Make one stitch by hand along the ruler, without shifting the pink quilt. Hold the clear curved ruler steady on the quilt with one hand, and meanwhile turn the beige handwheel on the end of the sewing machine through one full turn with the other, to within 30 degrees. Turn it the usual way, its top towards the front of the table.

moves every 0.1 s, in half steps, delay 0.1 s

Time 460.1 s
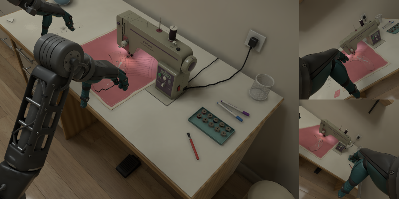C548 R481637377501600500570500571096t515488623i521606624m504606625r487607622e432653305 L431654463500600501431500428096t515512623i521394624m504394625r487393622e348613508

hold
Lt507496501i500497499m500499500
Lt537473501i501491496m500491499r500496499
Lt557443487i503475486m500478495r498487495
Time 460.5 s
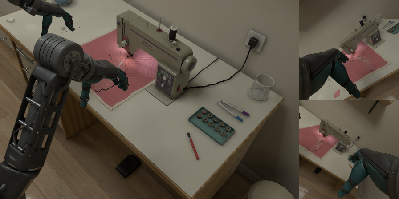C548 R481637377501600500570500571096t515488623i521606624m504606625r487607622e432653305 L431654463500600501431500428096t521509624i521392624m504393625r487393622e348613508

Lt548419466i505470479m500462483r496472485
Lt508415454i504473478m500466480r496470480
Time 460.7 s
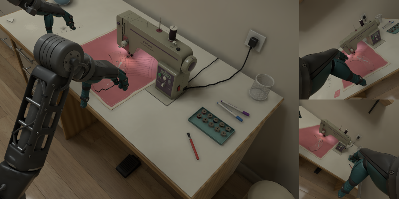C548 R481637377501600500570500571096t515488623i521606624m504606625r487607622e432653305 L431654463500600501431500428088t554486623i522384620m504382624r487388620e348613508

Lt485441465i503485485m500479484
Lt480471483m501491492r499490491
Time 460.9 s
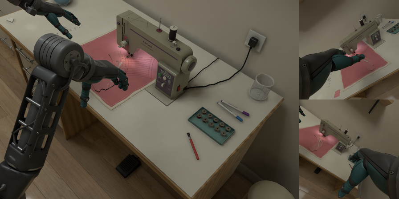C548 R481637377501600500570500571096t515488623i521606624m504606625r487607622e432653305 L431654463500600501431500428043t575415585i526362604m504352607r484362604e348613508

Lt488491496r499496495
Lt493496499
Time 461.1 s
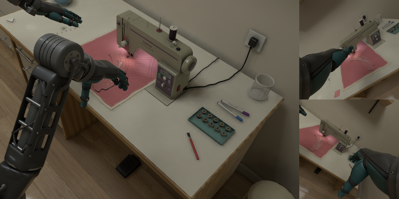C548 R481637377501600500570500571096t515488623i521606624m504606625r487607622e432653305 L431654463500600501431500428031t561399576i526360601m504347602r483356599e348613508

B500498502
B500493508
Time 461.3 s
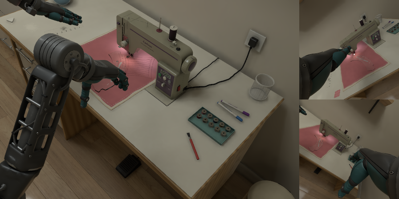C548 R481637377501600500570500571096t515488623i521606624m504606625r487607622e432653305 L431654463500600501431500428030t558398576i526360601m505346602r483356598e348613508

Lt499499499 B500485516
Lt501500499 B500477524
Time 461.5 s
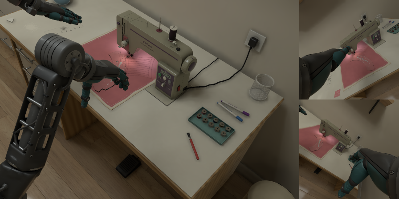C548 R482638378501600500569500572096t515488623i521606624m504606625r487607622e436653305 L431654464499600501432500427029t556397575i526360601m505346602r482356597e347613506

B499470532
Lt499500500 B498463539
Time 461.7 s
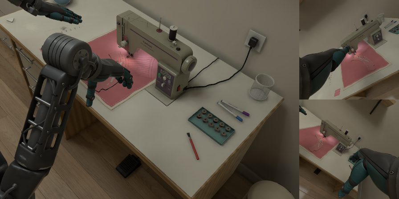C548 R485638379501600500567500574096t515488623i521606624m504606625r487607622e439653305 L432654463500600501434500425028t556396575i526360601m505346602r482356597e347613504

B497456546
B495449552
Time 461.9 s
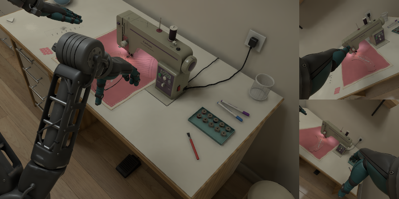C548 R490638382501600500563500578096t515488623i521606624m504606625r487607622e449653305 L432654463499600501438500422029t556397575i526360601m505346602r482356597e345613499

B492443558
B489439562
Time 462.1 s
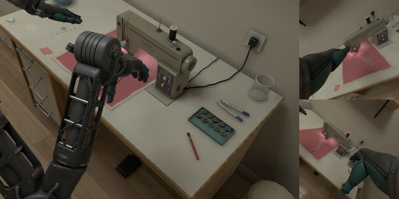C548 R497638385501600500557500582096t515488623i521606624m504606625r487607622e462653305 L434654461500600501444500417028t555396575i526360601m505346602r482356597e344613491

B486436566
Li500497496 B482433569
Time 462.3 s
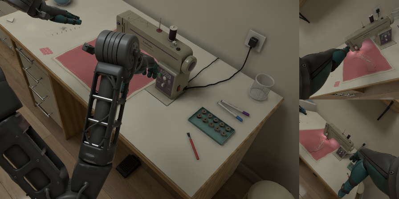C548 R507638389501600500547500588096t515488623i521606624m504606625r487607622e484653306 L435654457500600500454500411028t555396575i526360601m505346602r482356597e342613473

B478431571
B474432571
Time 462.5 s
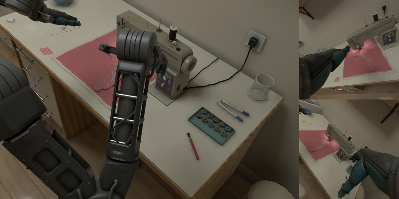C548 R512638392501600500540500592096t515488623i521606624m504606625r487607622e492653307 L435654455500600500461500408028t555396575i526360601m505346602r482356597e341613466

B470434571
B467436571
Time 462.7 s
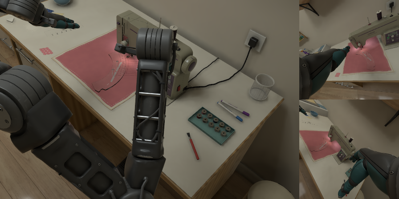C548 R519637394501600500530500595096t515488623i521606624m504606625r487607622e508653308 L436654449500600500471500404029t555396575i526360601m505346602r482356597e341613451

B466440569
B464445566
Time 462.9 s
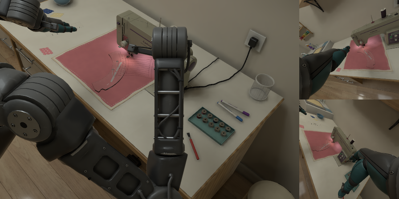C548 R523638397501600500520500598096t515488623i521606624m504606625r487607622e521653310 L435654442499600500481500402029t555396575i526360601m505346602r482356597e340613434

B464450562
B465456557
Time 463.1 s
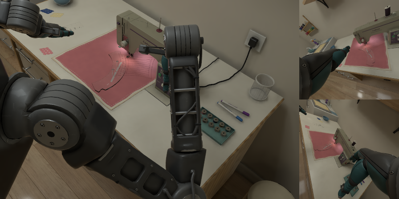C548 R527637399501600500508500600096t515488623i521606624m504606625r487607622e538653313 L434654433499600500493500400029t555396575i526360601m505346602r482356597e341613410

B467462551
B470468546
